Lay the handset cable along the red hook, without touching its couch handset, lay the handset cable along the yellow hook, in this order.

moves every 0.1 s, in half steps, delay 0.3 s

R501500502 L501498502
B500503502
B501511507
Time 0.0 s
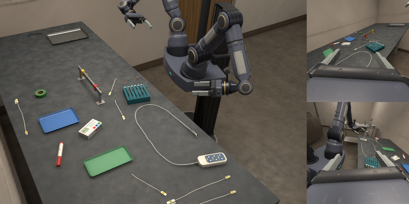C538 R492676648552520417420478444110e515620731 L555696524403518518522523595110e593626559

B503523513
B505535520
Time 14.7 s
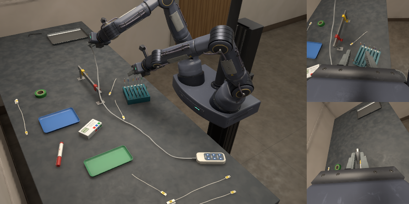C538 R419687609440560553579535550014e519619610 L481705565446568549577517561045e573624506

R522486511504510501500 L493504502505516504500
R541472522506520502500 L482508505510530507497
R551464525507526504500 L477512502512536510500e450582415
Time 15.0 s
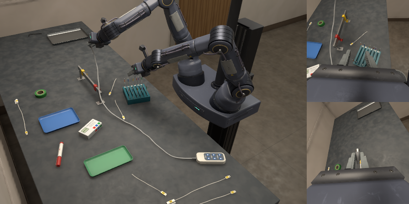C538 R419687609440560553579535550014e519619610 L481705565446568549577517561045e573624506

R553466526507528504500 L479508507513538512500e453586426
R554466528508530502500 L480508505513538512500e454590437
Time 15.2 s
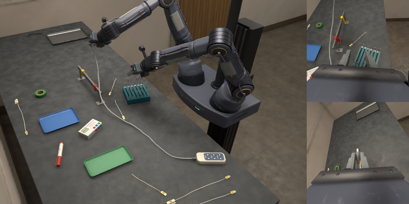C538 R423685612443559558582534546014e520618610 L479706566450566557583517553045e569630499

R550468527508528502500 L480508503514534510500
R531478515506518502500 L489504501508522507500
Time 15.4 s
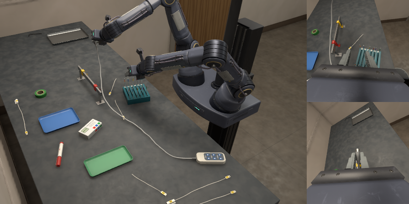C538 R427682613447557562585535541014e521617611 L477707566454563563587518545045e566634495

R515490506 L498500501
hold
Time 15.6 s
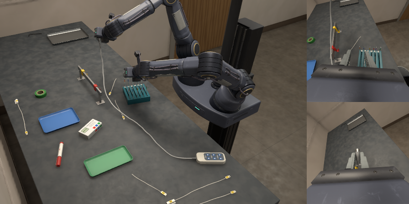C538 R432679616453555569588534533014e523616611 L475708567461558572592520534042e562643489

hold
L502500501500500500497
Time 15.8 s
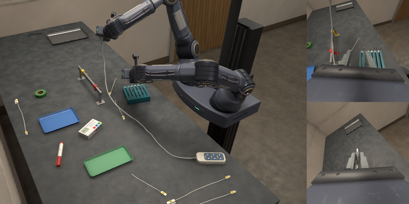C538 R435677617457554573590534528014e524616611 L474708566465555576594521528042e558650485

L502500501500500500497
hold
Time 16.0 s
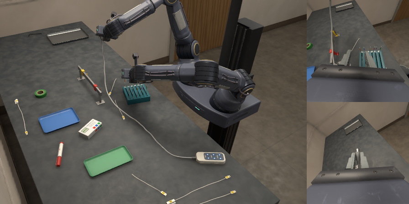C538 R435677618457553573590534528014e524616610 L474708567465555576594521528042e558650485

L504498501500500500497
hold
hold
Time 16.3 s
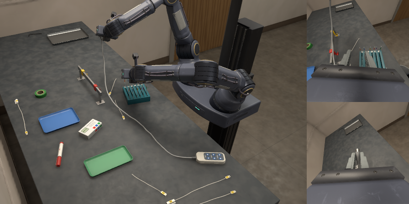C538 R435677618457553573590534528014e524616610 L474708567465555576594521528039e558650485

hold
hold
hold
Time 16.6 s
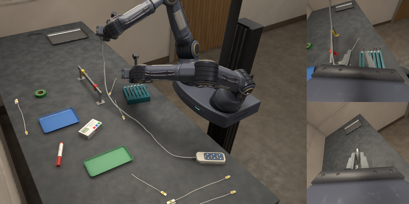C538 R435677618457553573590534528014e524616610 L474708567465555576594521528039e558650485

hold
L477502479501496498500
L450506456504492495497
L433512449504490493500
L432516455504490495500
